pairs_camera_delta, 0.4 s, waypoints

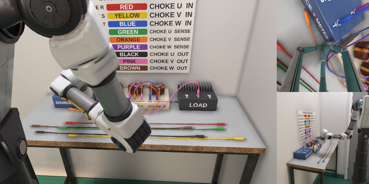R -232 89 1071, 6 54 84, 89 -40 20, 5, tips 0 -9 200, 8 5 199, -7 5 199. Base. Camera 616, -3 -87 -50

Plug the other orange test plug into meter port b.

position x=-32 y=+13 z=-14 rotation rx=-0.4 ry=+0.0 rz=-0.2 grip=-1 thumb thumb_x=+0 thumb_y=-1 thumb_z=-2 index index_x=+0 index_y=+0 index_z=+0 middle middle_x=+0 middle_y=+0 middle_z=+0 | base forward=+0 left=+0 turn_left=+0.0
